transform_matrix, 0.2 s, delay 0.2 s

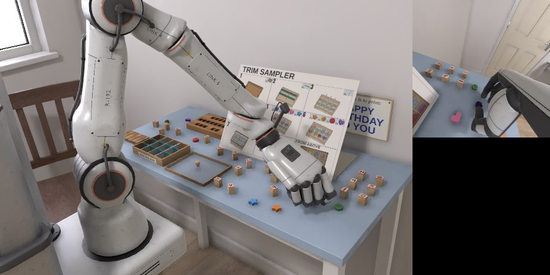R 476 -284 18, 24 -7 -97, -17 -99 3, 15, tips 25 41 154, 25 93 156, 9 61 105, -14 57 94, -30 55 84. Base. Camera -289 -693 623, 63 64 -43, 68 -73 -8
matrix: 0.956 -0.166 0.243 0.476 -0.153 -0.986 -0.070 -0.284 0.251 0.030 -0.968 0.018; gripper: 0.015; thumb: 0.025 0.041 0.154; index: 0.025 0.093 0.156; middle: 0.009 0.061 0.105; ring: -0.014 0.057 0.094; little: -0.030 0.055 0.084
base: 0.000 0.000 0.000

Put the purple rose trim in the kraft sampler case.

matrix: 0.956 -0.167 0.243 0.476 -0.154 -0.986 -0.070 -0.286 0.251 0.030 -0.968 0.007; gripper: 0.016; index: 0.025 0.092 0.156; little: -0.029 0.055 0.084
